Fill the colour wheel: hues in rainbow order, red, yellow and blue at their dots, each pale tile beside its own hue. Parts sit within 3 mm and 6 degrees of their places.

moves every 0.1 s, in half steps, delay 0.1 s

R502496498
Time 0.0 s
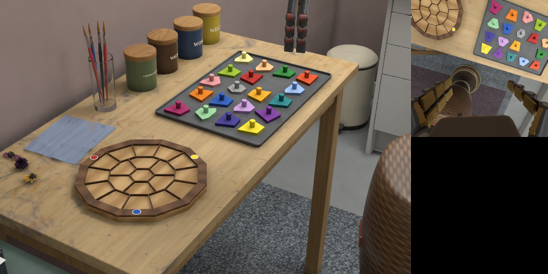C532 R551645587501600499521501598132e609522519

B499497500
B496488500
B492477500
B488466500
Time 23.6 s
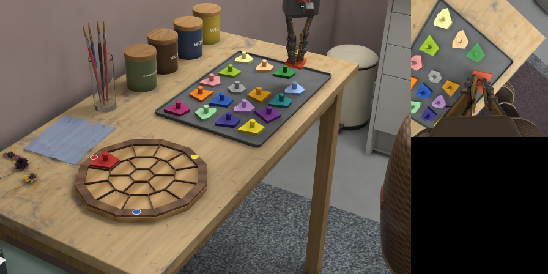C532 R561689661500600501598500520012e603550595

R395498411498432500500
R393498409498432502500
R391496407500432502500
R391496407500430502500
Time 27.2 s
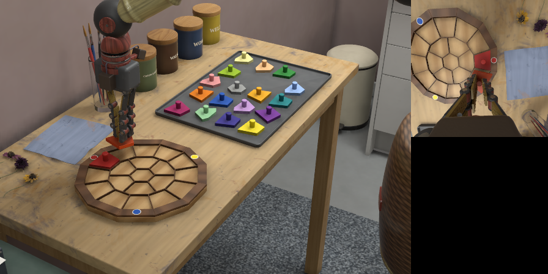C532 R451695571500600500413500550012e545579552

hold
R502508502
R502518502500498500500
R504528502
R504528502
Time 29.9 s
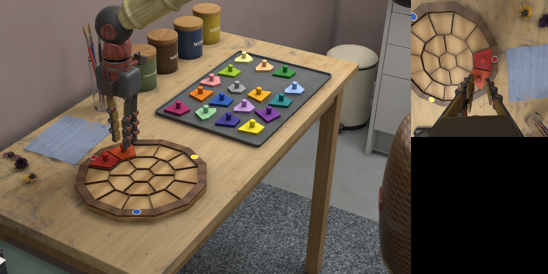C532 R451698572500600500414500551027e544581553

R534468553500542500500
R542482567500554500500
R550494585498568500500
R557496596498578500500
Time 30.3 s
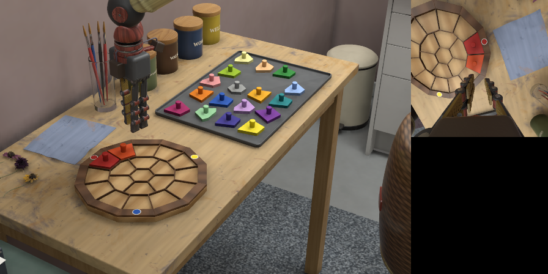C532 R458693583500600500434500575027e548575557

R563496606500586500500
R567496606500588500500
R565496608500590500500
R565496606500590500500
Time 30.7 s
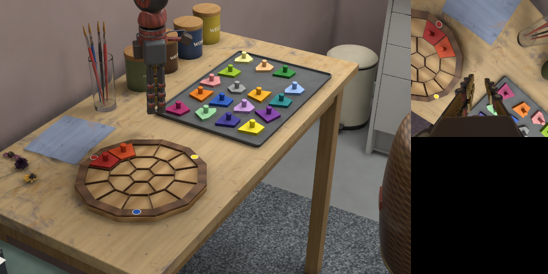C532 R470693604500600500488500599027e554571568

R565496606500590500500
R565498604500588500500
R563498604500588500500
R561496600500584500500
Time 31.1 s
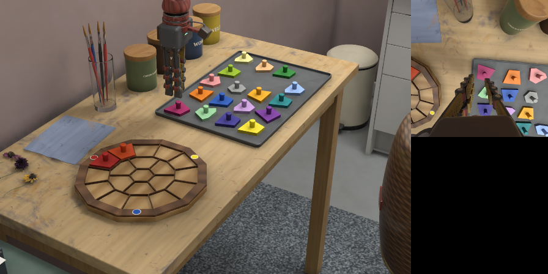C532 R482693625499600499548501588027e561570578

R555494588500576498500
R548496575502564498500
R536496555502550500500
R527498539502536500500
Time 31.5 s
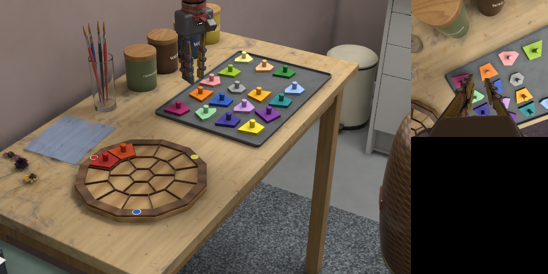C532 R493693643500600500584500554027e566571588

R517500522500522500500
R510508510500510500500
R504516502
R502520500502500500500
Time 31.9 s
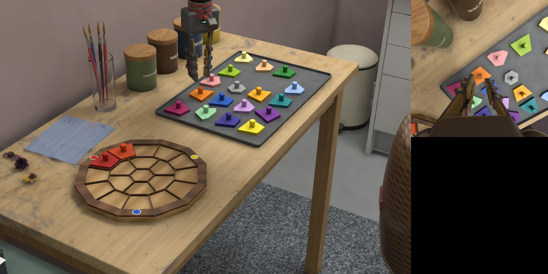C532 R495695648500600500591500541027e568572591

R502520498
R502516498
R502508496
hold
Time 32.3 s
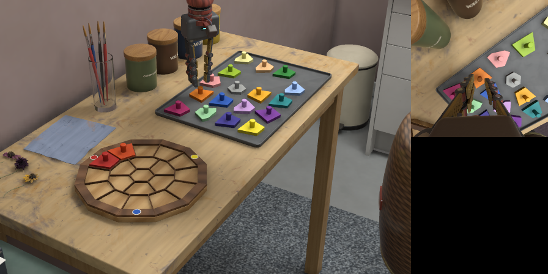C532 R495699648500600500591500541027e567574592

hold
R502496498
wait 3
R500496494
hold
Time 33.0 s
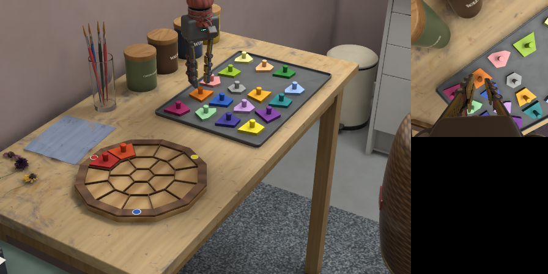C532 R495700648500600500591500541027e567574592

hold
hold
R504506498
R504516500
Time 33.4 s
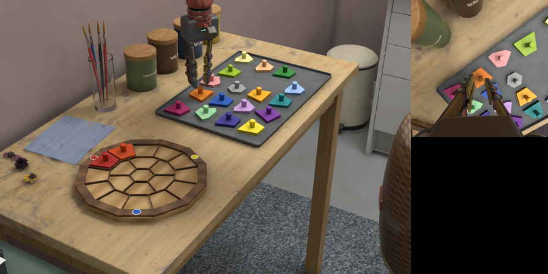C532 R495700647500600500591500541027e566574592

R506524500
R502524500
R502518498
R502510498
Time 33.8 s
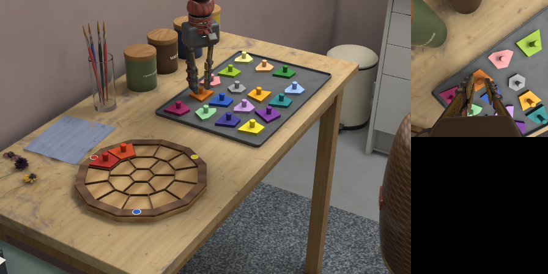C532 R496705648500600500591500541027e566577593

R502502498
hold
R502496498500500500473
hold
hold
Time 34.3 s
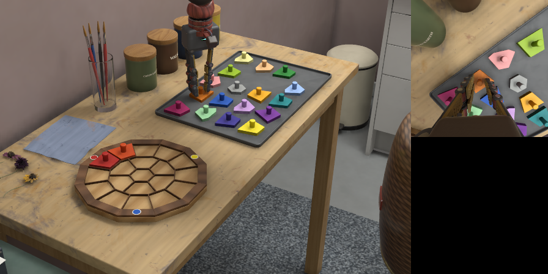C532 R496706648500600500591500541027e565578593

hold
hold
hold
hold
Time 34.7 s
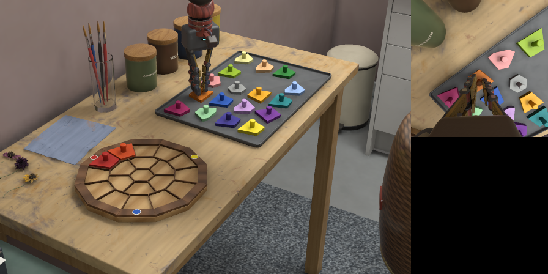C532 R496706648500600500591500541013e565578593

hold
hold
hold
R502490498
R502478496
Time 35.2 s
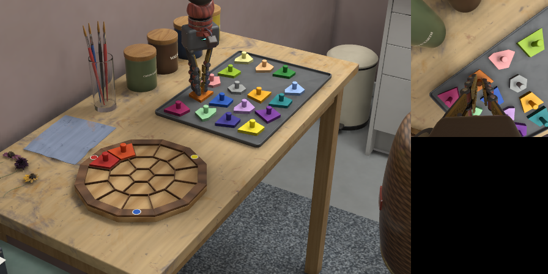C532 R496706648500600500591500541012e565578593

R502458494500498500500
R500440490500494500500
R493428480500486500500
R487430466500476500500
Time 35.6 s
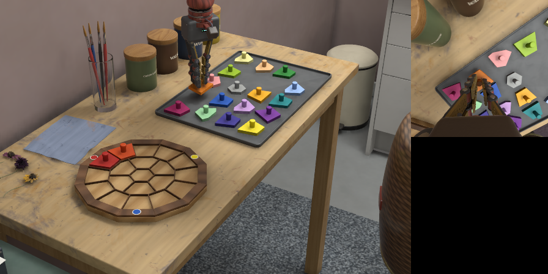C532 R495698647500600500590500544012e567574591

R479446449500460500500
R474464433500446498500
R468482417500432498500
R459492407500424500500
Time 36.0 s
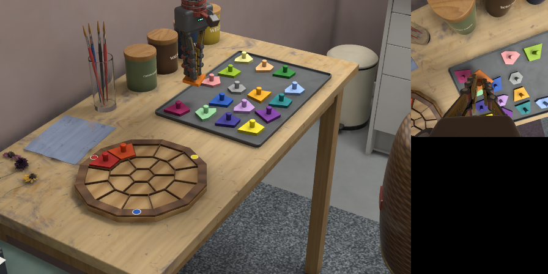C532 R491689636500600500573500569012e567567585

R457496399500418500500
R457496395500414500500
R457496395500412500500
R457496395500412500500
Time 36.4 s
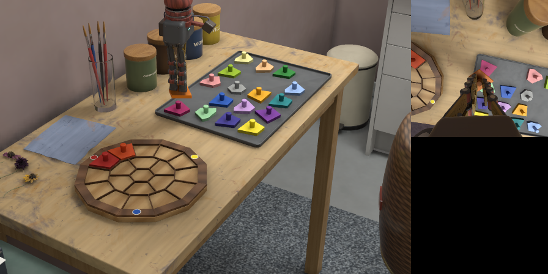C532 R482689617500600500523500597012e563565575

R457496395500414500500
R457496395500414500500
R457496397500416500500
R459498401500418500500
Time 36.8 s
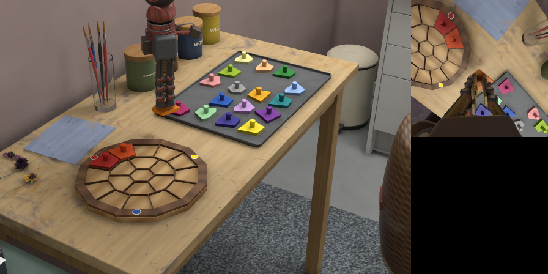C532 R473689596501600501464500593012e559565565

R463496413498426500500
R470496427498436502500
R478496445498452502500
R485498460500464502500
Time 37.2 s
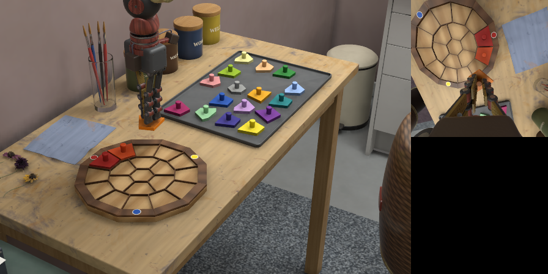C532 R465689579500600500424500565012e555566557

R491502476500478500500
R498508490500490500500
R502516498
R502520500
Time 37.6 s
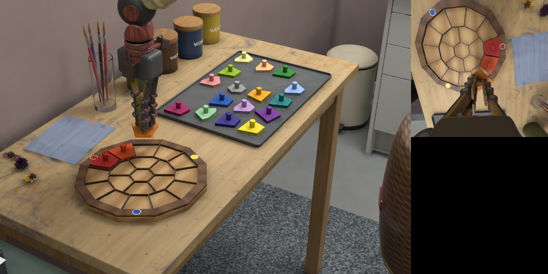C532 R463690574500600501416500554012e553567554

R502520502
R502518502
R502510502
hold
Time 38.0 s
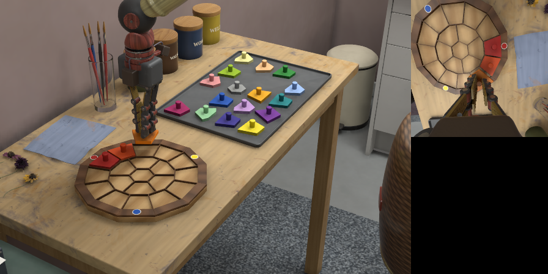C532 R463695574500600500416500554012e552570554

hold
hold
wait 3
R504496502
R504496504
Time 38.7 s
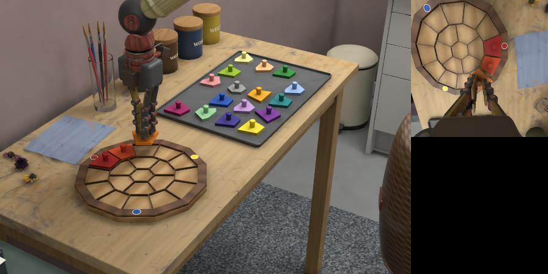C532 R463695574500600501416500555012e552570554

hold
hold
hold
R502506502500498500500
R502518502500496500500
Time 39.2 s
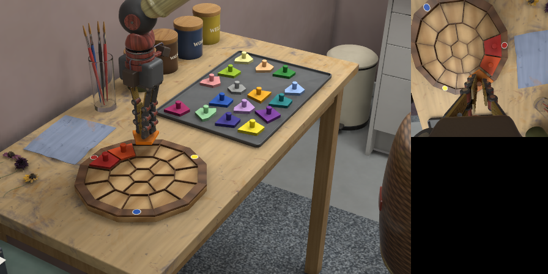C532 R463695575500600500416500555012e552570554

R504528502
R502528500
R504526500
R504520500
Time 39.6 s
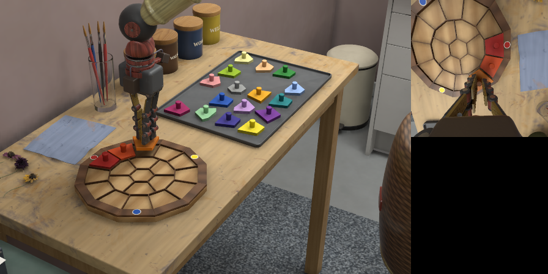C532 R463700575500600500415500553012e550573555

R504512502
R502506502
hold
R502500502
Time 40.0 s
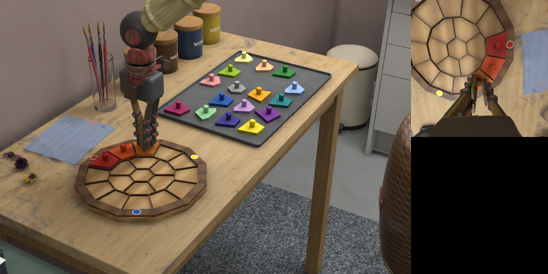C532 R464704575500600500415500553012e549575555

hold
hold
R502498502500500500515
Re488504502
hold
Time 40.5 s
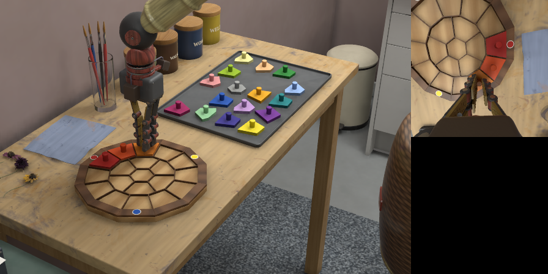C532 R463704575501600500415500553011e549575555

hold
hold
hold
hold
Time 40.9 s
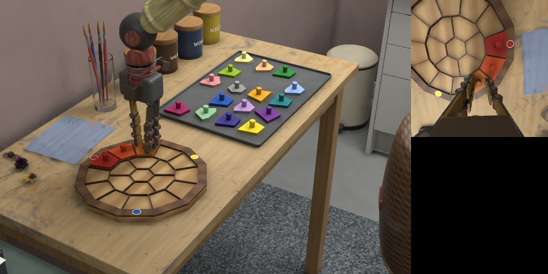C532 R463704575500600500415500553027e549575555

hold
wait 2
R504492502
R504484502
R506470504
